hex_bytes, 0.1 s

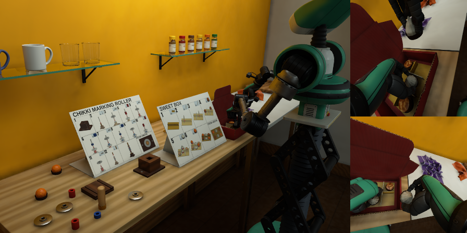R 460 492 1750, -8 98 -19, -41 14 90, 22, tips 15 21 124, 15 71 125, 6 45 63, -10 43 56, -22 42 51. L 390 597 1674, 13 99 7, 20 5 -98, 20, tips 15 -22 124, 15 -68 125, 7 -45 63, -10 -43 56, -22 -42 51. Base. Camera 660, 1 32 95, 100 -3 0

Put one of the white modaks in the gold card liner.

800800800800800800EE38008008008008008008008008008008008008008008007EF80386C800800800F28800800800800800800800800800800800800800800800800800800
